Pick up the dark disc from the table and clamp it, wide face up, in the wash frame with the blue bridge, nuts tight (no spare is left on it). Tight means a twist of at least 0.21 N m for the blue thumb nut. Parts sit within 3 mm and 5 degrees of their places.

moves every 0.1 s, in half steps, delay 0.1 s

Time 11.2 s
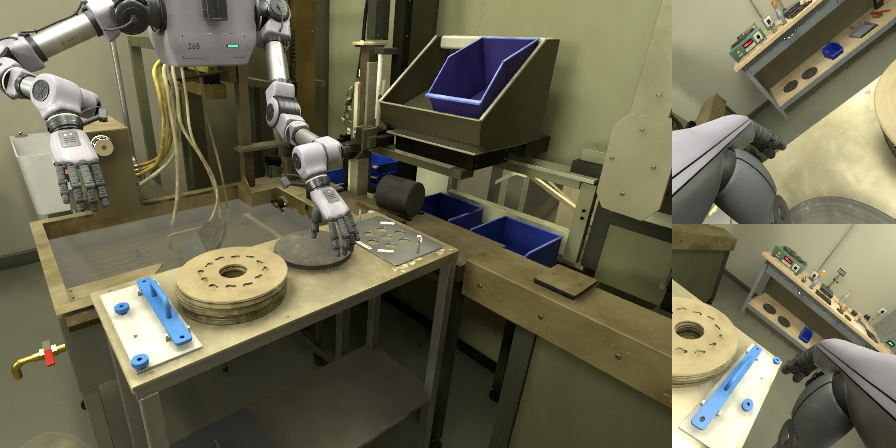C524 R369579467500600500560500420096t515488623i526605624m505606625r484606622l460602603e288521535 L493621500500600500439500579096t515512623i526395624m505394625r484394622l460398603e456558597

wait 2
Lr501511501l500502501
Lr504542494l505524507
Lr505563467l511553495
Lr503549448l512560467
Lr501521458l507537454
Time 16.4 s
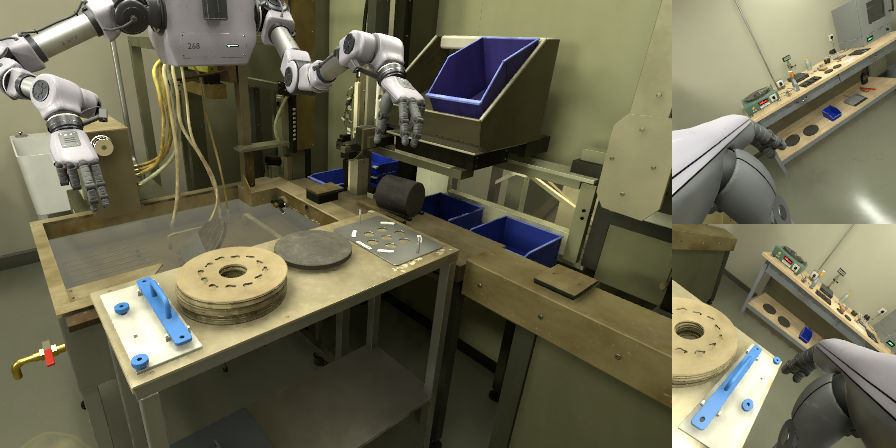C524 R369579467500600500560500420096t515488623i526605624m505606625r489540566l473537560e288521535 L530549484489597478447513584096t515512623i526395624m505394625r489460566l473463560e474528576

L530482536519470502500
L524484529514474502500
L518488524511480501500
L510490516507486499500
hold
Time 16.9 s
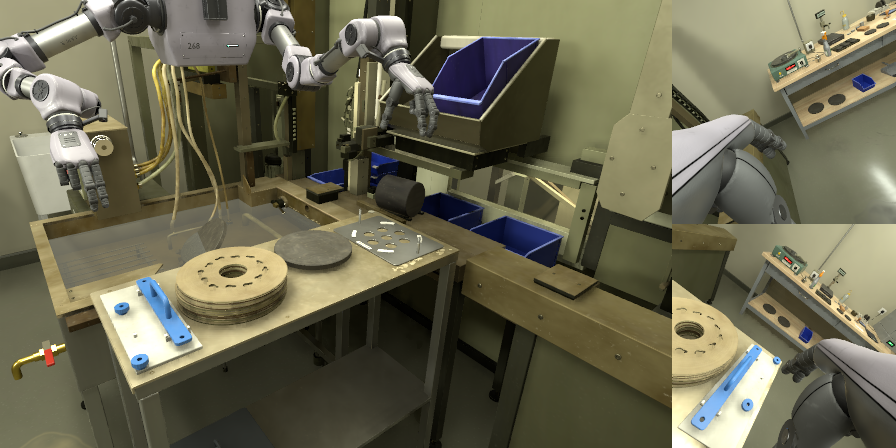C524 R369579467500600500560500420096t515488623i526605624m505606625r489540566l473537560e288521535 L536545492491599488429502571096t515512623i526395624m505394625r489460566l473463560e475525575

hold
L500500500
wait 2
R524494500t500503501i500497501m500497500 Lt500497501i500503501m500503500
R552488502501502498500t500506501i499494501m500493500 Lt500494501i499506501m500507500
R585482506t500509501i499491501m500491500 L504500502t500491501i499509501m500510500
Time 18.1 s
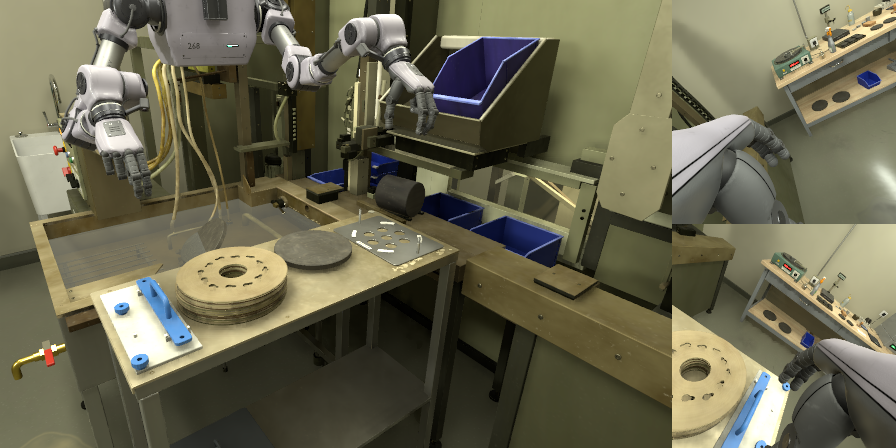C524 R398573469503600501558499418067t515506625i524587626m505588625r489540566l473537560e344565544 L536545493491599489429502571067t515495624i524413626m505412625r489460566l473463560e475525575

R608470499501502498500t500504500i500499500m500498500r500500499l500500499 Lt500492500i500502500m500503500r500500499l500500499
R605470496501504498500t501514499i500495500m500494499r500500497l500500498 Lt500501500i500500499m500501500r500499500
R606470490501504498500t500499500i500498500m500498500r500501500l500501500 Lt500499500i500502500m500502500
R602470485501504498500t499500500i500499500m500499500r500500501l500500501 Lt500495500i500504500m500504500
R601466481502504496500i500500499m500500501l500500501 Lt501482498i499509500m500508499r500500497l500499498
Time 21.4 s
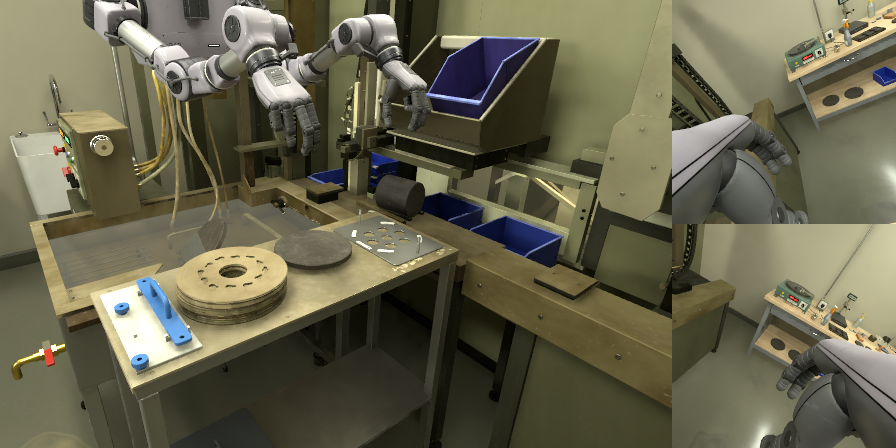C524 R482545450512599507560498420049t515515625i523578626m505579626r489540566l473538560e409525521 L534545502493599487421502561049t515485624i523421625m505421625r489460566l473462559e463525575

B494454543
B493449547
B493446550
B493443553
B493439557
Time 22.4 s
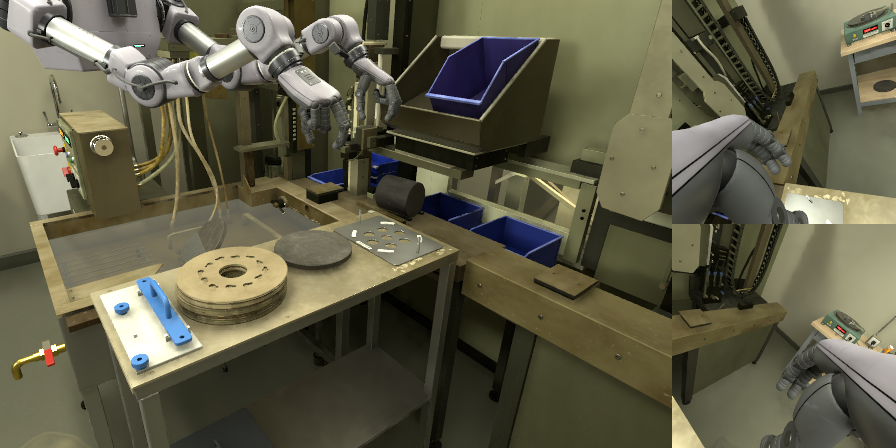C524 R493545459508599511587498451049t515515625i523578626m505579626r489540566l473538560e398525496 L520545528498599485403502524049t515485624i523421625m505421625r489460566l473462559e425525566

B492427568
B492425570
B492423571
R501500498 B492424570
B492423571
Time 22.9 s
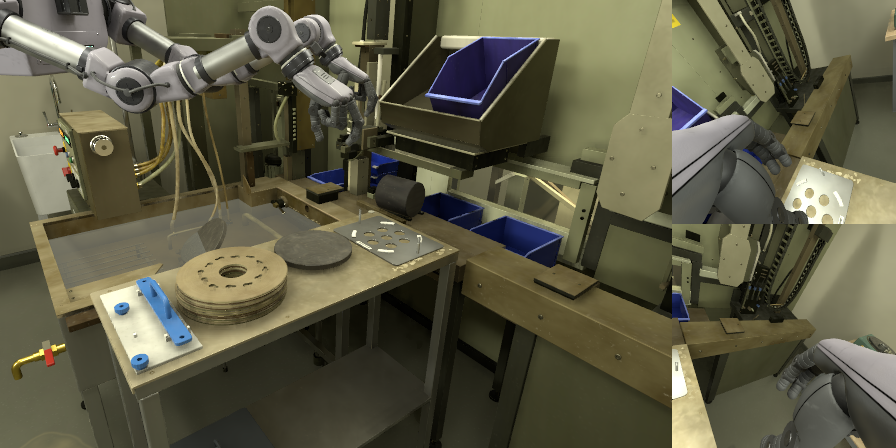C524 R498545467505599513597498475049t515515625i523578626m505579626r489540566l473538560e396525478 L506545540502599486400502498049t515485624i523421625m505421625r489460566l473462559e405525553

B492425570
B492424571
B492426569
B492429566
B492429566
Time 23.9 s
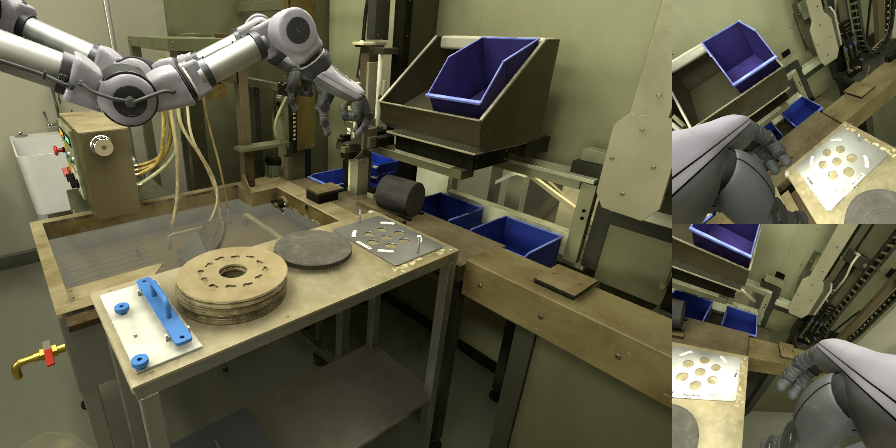C524 R501545484499599514597498522049t515515625i523578626m505579626r489540566l473538560e406525446 L475545552509599488412502452049t515485624i523421625m505421625r489460566l473462559e379525517

B493446551
B493450546
B494453543
B494457540
B495462535
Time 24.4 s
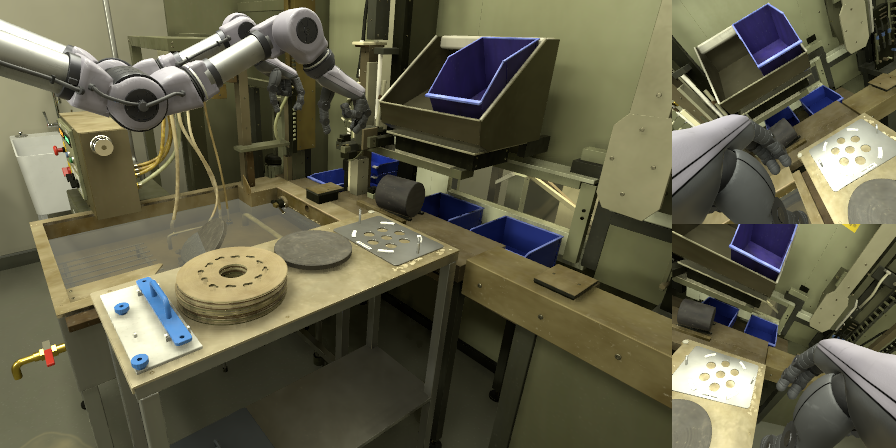C524 R500545490496599513592498539049t515515625i523578626m505579626r489540566l473538560e413525437 L462545553511599490422502438049t515485624i523421625m505421625r489460566l473462559e374525502

B495468530
B496473526
B496477522
B497481517
B498487512
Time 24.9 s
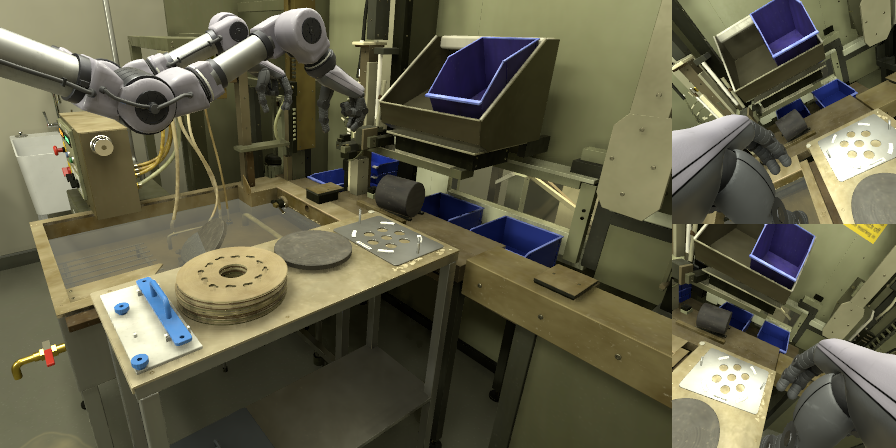C524 R499545493495599513588498547049t515515625i523578626m505579626r489540566l473538560e417525432 L456545553511599491428502431049t515485624i523421625m505421625r489460566l473462559e372525494

B499492508
hold
hold
hold
hold
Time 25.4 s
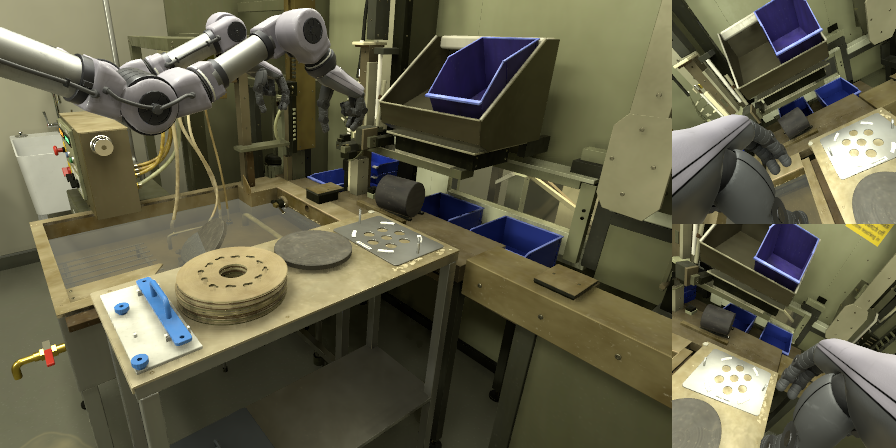C524 R499545494495599513588498548049t515515625i523578626m505579626r489540566l473538560e418525432 L455545553511599491429502430049t515485624i523421625m505421625r489460566l473462559e372525493

hold
R500502500 L500502500
R500508500e500508500 L500508500e500508500
R500516500e500518500 L500518500e500518500
R500526500e500526500 L500526500e500528500
R500532500e500534500 L500532500e500534500
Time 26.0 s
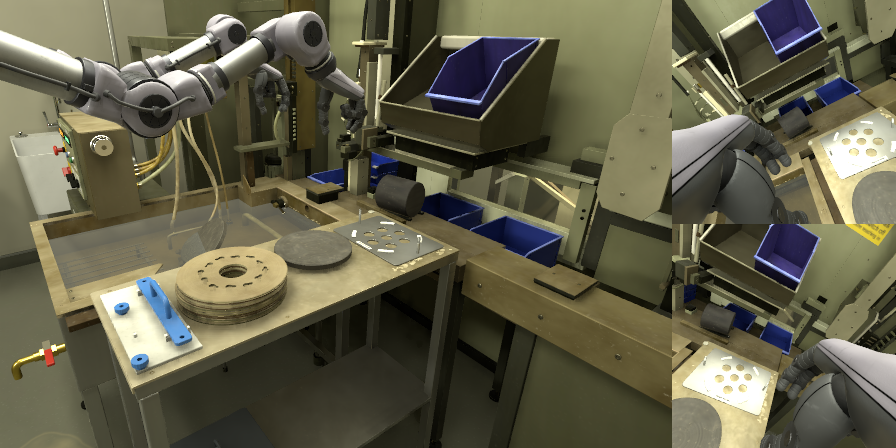C524 R499548494495599513588498548049t515515625i523578626m505579626r489540566l473538560e418528432 L455548553511599491429502430049t515485624i523421625m505421625r489460566l473462559e372528493

R500542500e500542500 L500540500e500542500
R500550500e498548499 L498550499e498548499
R500556500e498548499 L500556500e498550499
R500554500e498548499 L500554500e498548499
R500544500e498544499 L500544500e500542500
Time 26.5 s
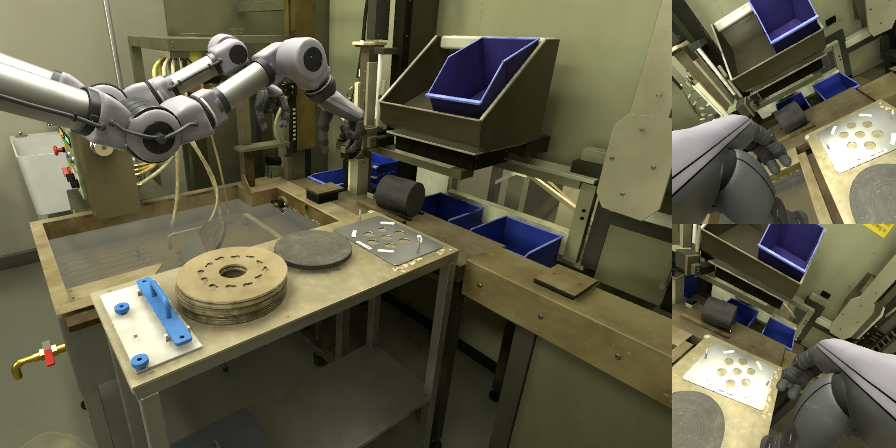C524 R499560494495599513588498548049t515515625i523578626m505579626r489540566l473538560e418540432 L455560553511599491429502430049t515485624i523421625m505421625r489460566l473462559e372540492

R500540500e500542500 L500540500e500542500
R500540500e500542500 L500540500e500540500
R500542500e500542500 L500542500e500542500
R500542500e500542500 L500542500e500542500
R500540500e500542500 L500540500e500542500
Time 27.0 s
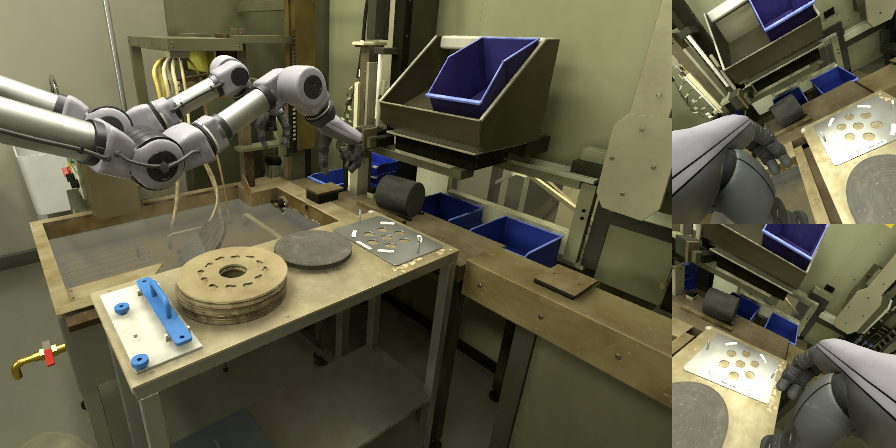C524 R499572494495599513588498548049t515515625i523578626m505579626r489540566l473538560e418552431 L455571553511599491429502430049t515485624i523421625m505421625r489460566l473462559e372552492

R500542500e500542500 L500542500e500542500
R500542500e500542500 L500542500e500542500
R500540500e500540500 L500540500e500540500
R500540500e500540500 L500540500e500540500
R500540500e500540500 L500540500e500540500
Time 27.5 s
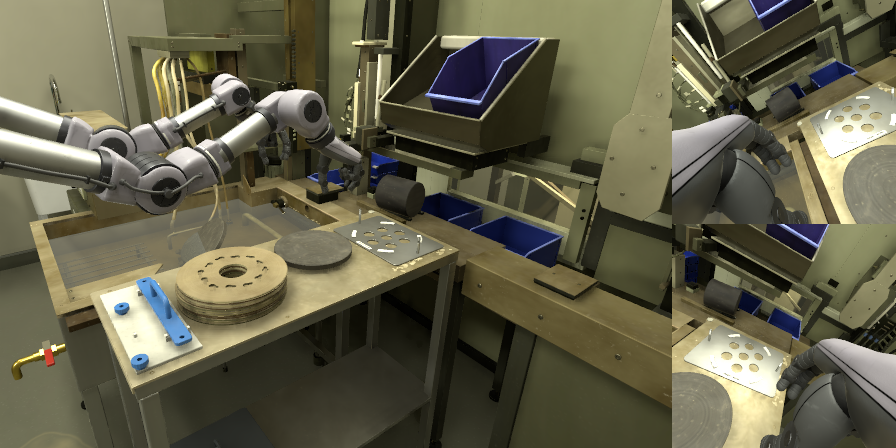C524 R499583494495599513588498548049t515515625i523578626m505579626r489540566l473538560e418563431 L455583553511599491429502430049t515485624i523421625m505421625r489460566l473462559e372563492

R500540500e500540500 L500540500e500540500
R500538500e500540500 L500538500e502538501
R500538500e500540500 L500538500e500540500
R500540500e500540500 L500540500e500540500
R500540500e500540500 L500540500e500540500
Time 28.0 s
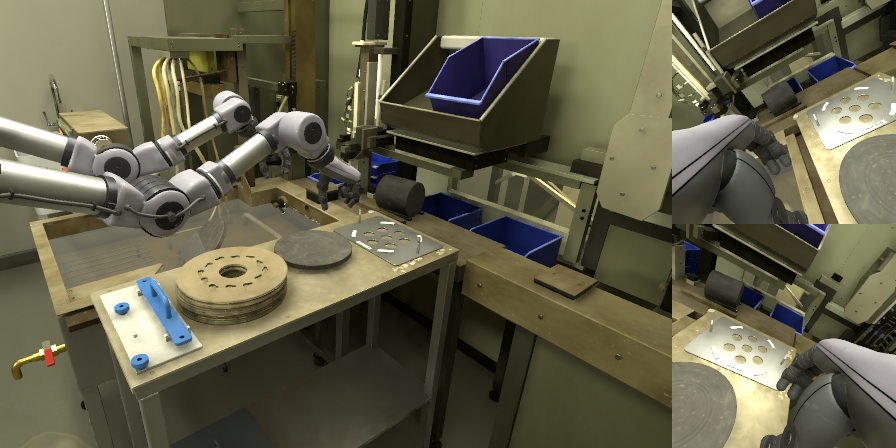C524 R499593494495599513588498548049t515515625i523578626m505579626r489540566l473538560e418574431 L455593553511599491429502430049t515485624i523421625m505421625r489460566l473462559e372574492

R500540500e500540500 L500540500e500540500
R500538500e500540500 L500538500e500540500
R500540500e500540500 L500540500e500540500
R500540500e500540500 L500540500e500540500
R500540500e500540500 L500540500e500540500
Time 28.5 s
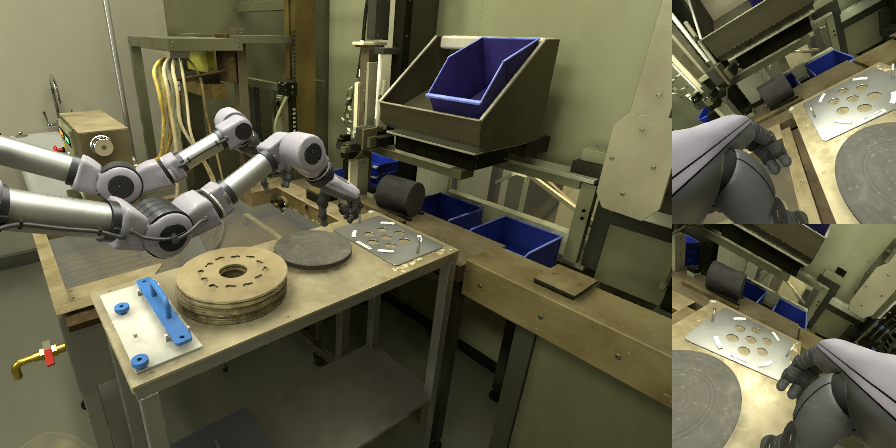C524 R499604494495599513588498548049t515515625i523578626m505579626r489540566l473538560e418584431 L455604553511599491429502430049t515485624i523421625m505421625r489460566l473462559e372584492

R500540500e500540500 L500542500e500540500
R500540500e500540500 L500540500e500540500
R500536500e502538501 L500534500e502538501
R500524500e504532502 L500524500e504532502
R502514501e502520501 L502514501e502520501
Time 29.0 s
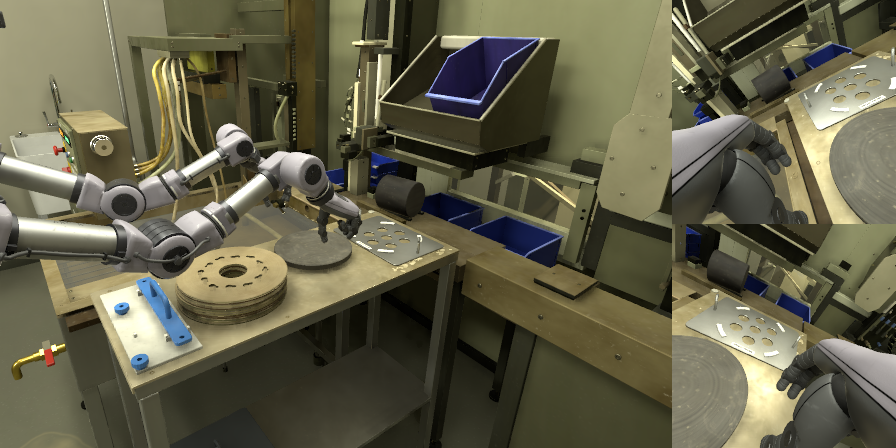C524 R499614494495599513588498548049t515515625i523578626m505579626r489540566l473538560e418594432 L455614553511599491429502430049t515485624i523421625m505421625r489460566l473462559e372594493

hold
R500502500 L500502500
hold
hold
hold
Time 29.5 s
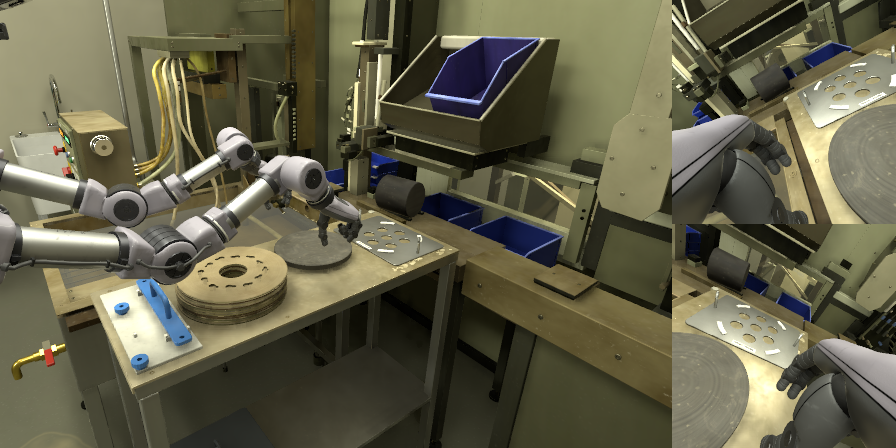C524 R499615494495599513588498548049t515515625i523578626m505579626r489540566l473538560e418595432 L455615553511599491429502430049t515485624i523421625m505421625r489460566l473462559e372595493

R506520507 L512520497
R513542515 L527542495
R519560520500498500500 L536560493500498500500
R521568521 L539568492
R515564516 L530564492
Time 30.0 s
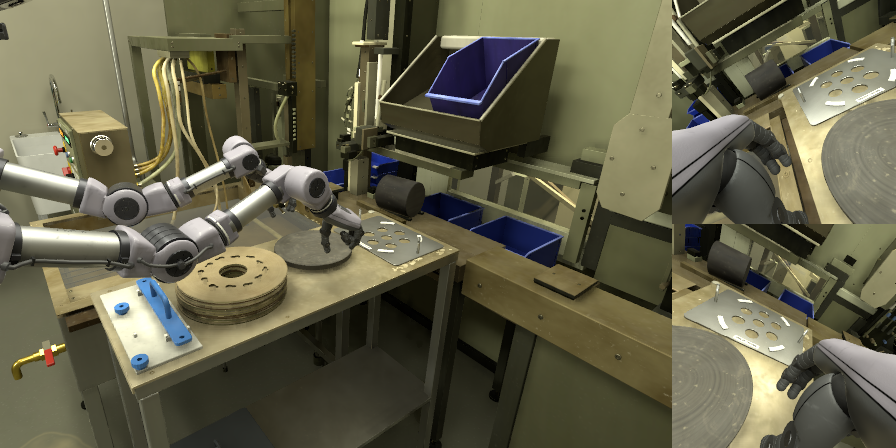C524 R502625497494599513587499549049t515515625i523578626m505579626r489540566l473538560e420592432 L460625552511599491429501429049t515485624i523421625m505421625r489460566l473462559e374592492

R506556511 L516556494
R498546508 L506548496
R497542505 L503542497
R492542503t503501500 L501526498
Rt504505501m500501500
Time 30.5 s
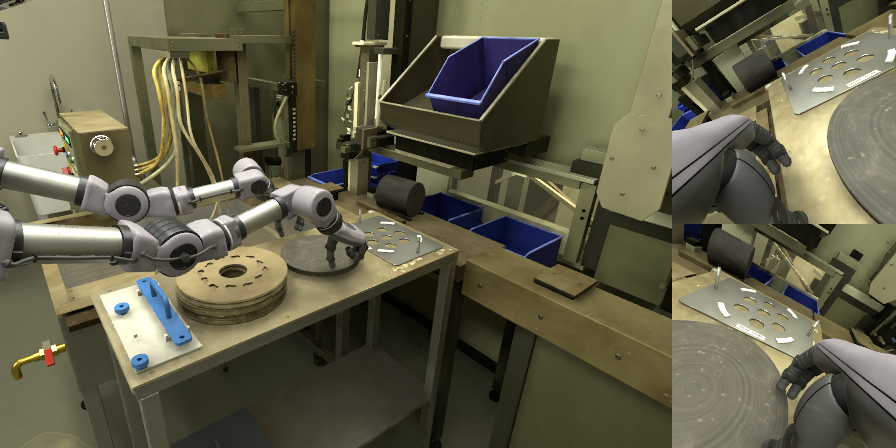C524 R505633500495599513587498549054t512510624i523578626m505578626r489540566l473538560e421590432 L465637550511599491429502429049t515485624i523421625m505421625r489460566l473462559e374592492

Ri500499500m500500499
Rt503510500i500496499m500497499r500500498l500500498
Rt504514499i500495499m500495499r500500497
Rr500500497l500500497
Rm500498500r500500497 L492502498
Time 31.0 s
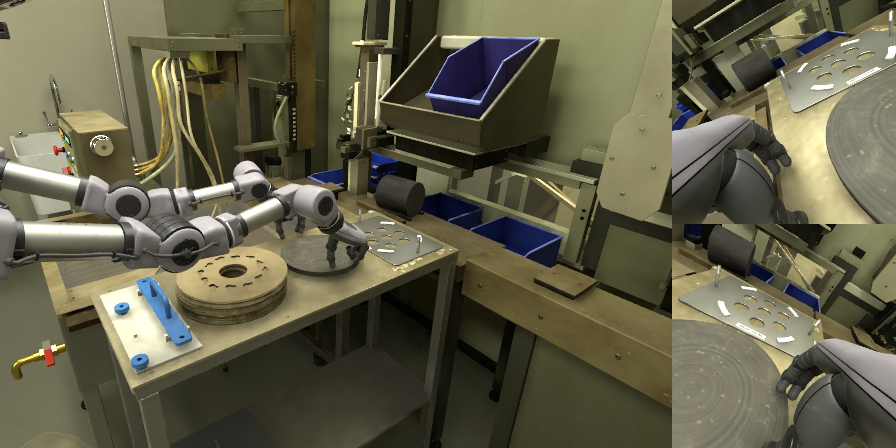C524 R504633500494599512587499549049t512511624i523574625m505576624r489540564l473538558e421589432 L465638550512599491429502429049t515485624i523421625m505421625r489460566l473462559e374592492

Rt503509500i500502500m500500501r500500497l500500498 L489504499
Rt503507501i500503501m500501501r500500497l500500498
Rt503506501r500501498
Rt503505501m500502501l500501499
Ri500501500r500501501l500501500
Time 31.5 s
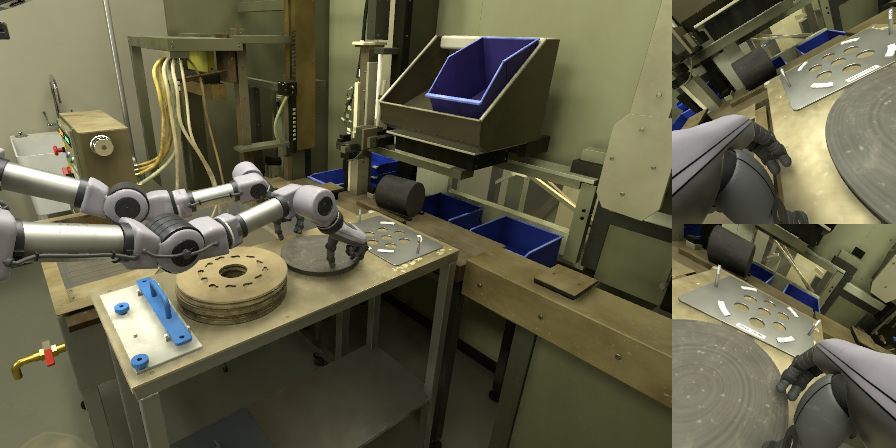C524 R504633500494599512587499549050t512511624i523577625m505575624r489541560l473538555e421589432 L464638550512599491429502429049t515485624i523421625m505421625r489460566l473462559e374594491

R487538499t503504501m500503501r500500502l500500501 L494500499
R487520499i500501500r500500503l500500502 L494482499
R488496497i500501500l500500502 L495458497
R503480479t503502500r500500502l500500502 L507454481
R526470457t501501500i500501500m500501500r500499504l500499503 L522464462
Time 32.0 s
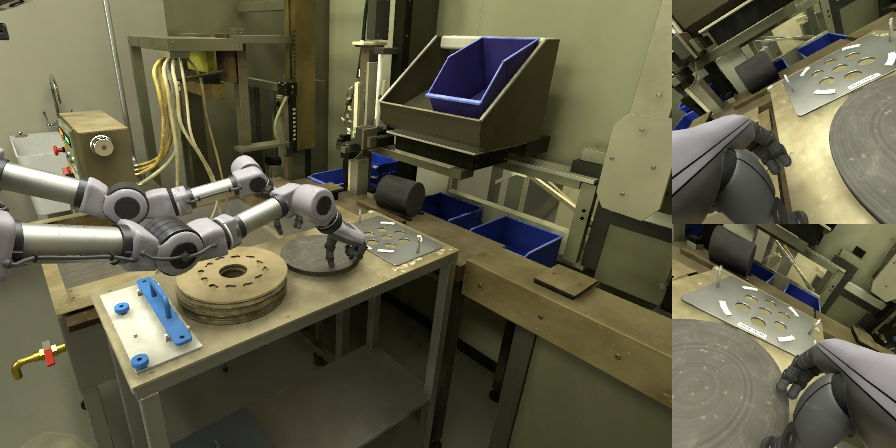C524 R503632498494599512587499549049t515514625i523578625m505578625r489541563l473538557e421592432 L463632549511599491430502429049t515485624i523421625m505421625r489460566l473462559e374593491

R534490454 L528492458
R523522469 L521524468
R503544488 L509544486
R498546499 L503546495
R498530504 L501530498
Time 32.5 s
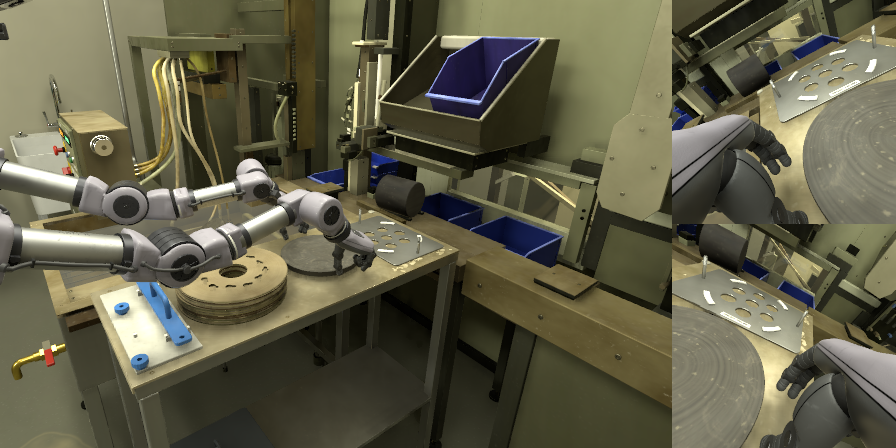C524 R508637491494599513587499549049t515515625i523578625m505579625r489540566l473537559e423594428 L468637542511599491429502429049t515485624i523421625m505421625r489460566l473462559e376591487

L503512499
hold
hold
hold
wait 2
L504500500
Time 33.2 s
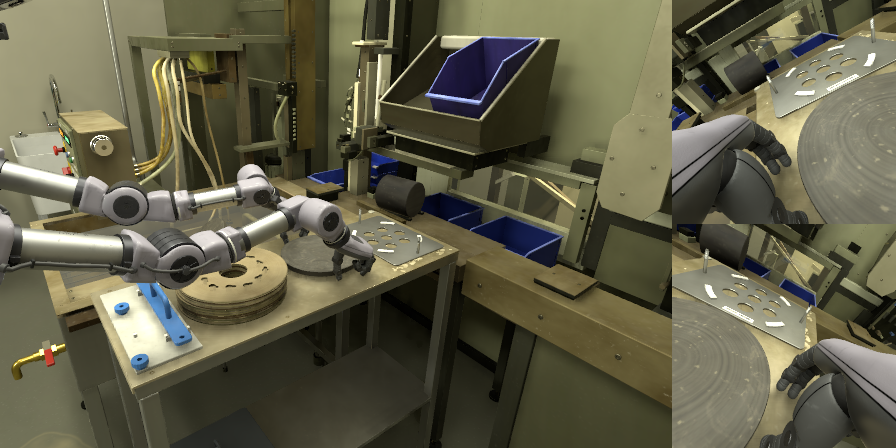C524 R508638492495599513587498549049t515515625i523578625m505579625r489540566l473537559e423595428 L469638542511599491429502429049t515485624i523421625m505421625r489460566l473462559e376591487

L506500501
hold
hold
R500500500
hold
R495498506 L503500493
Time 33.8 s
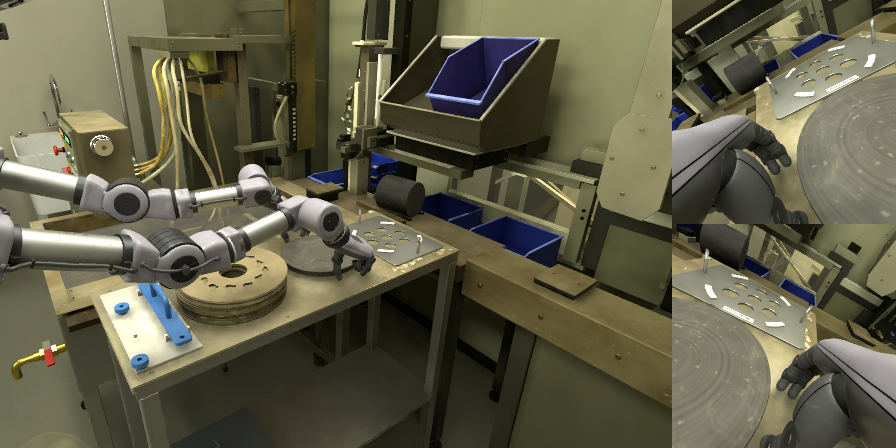C524 R508638492495599513587498549049t515515625i523578625m505579625r489540566l473537559e423595428 L469638542511599491429502429049t515485624i523421625m505421625r489460566l473462559e377590488

R485498517 L511500481
R483500523 L515500476
R487502518 L513500482
R489500515 L511500485
R486500516t504500500 L513500482
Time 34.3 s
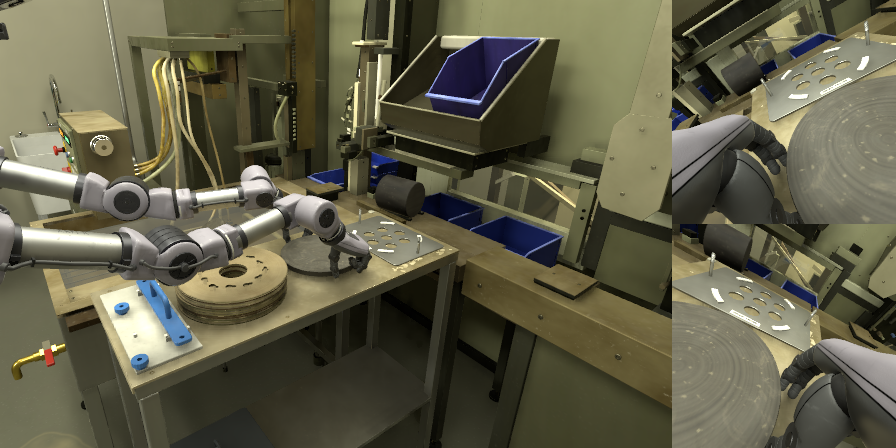C524 R506638495495599512587498549049t512515624i523579625m505579625r489540566l473537559e421594429 L471638539511599492430502429049t512485624i523421625m505421625r489460566l473462559e378588486

R484502519 L514500480t503500500
R484502521t506500500 L517500477t505500500
R483502523
R482502525t508500500 L516500474t507499501
R482500525 L517498473
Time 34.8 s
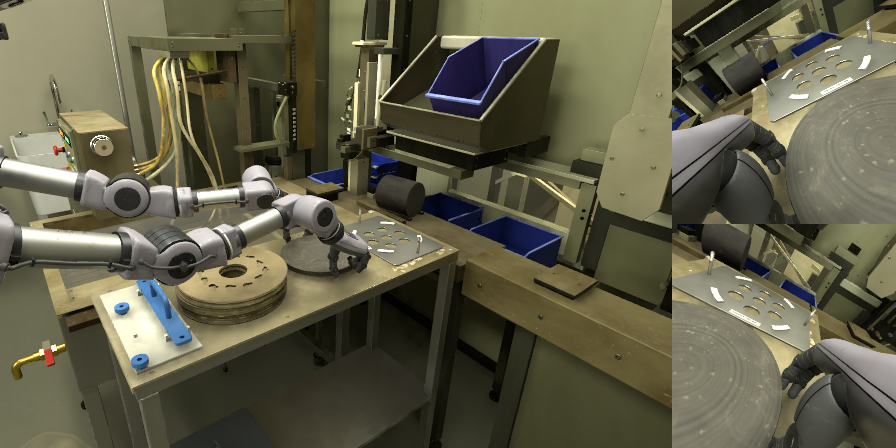C524 R506638495496599512588498548049t511515624i523579625m505579625r489540566l473537559e421594430 L472638539510599493431502428050t511486624i523421625m505421625r489460566l473462559e379586486

Rt510500501 Lt508498501
R482500525 L517498473t509498501
R482498525t511500501 L517496473t510498500
R481496527t512500501i500499500 L519494473t511498500
R481494527t513500500 L519492473
R483488527t514499500 L521486474t512498500i500501500
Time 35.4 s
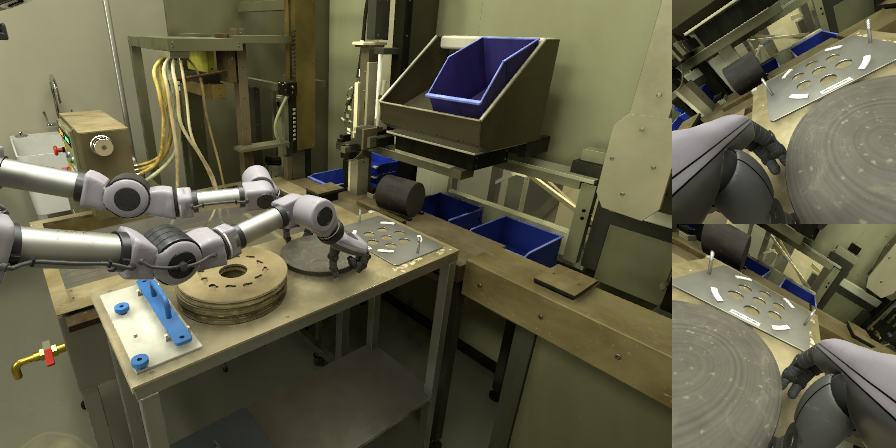C524 R505637495496599511588498548049t511515624i523580626m505579625r489540566l473537559e421594430 L472638539510599493431501428049t511485624i523420625m505421625r489460566l473462559e379586486

R485480528t514499500i500497499 L523478475t513499500
R487466529t515499500 L523464478
R488452532 L523450478t514500500i500503499
R486442531t515500500i500497500 L523438475t515500500i500504499
R487438529t516500500 L523436475
